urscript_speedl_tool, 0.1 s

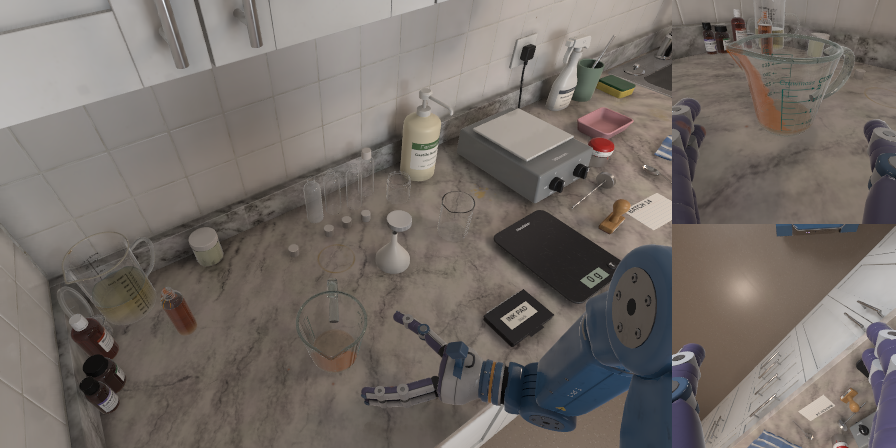R 726 363 243, 0 100 0, -97 0 22, 126, tips 0 -75 146, 12 74 147, -12 74 147. L 54 626 320, -90 21 39, 40 0 92, 126, tips 0 75 146, 12 -74 147, -12 -74 147. Camera 1606, -4 70 71, 100 5 0

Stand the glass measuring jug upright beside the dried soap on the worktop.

halt
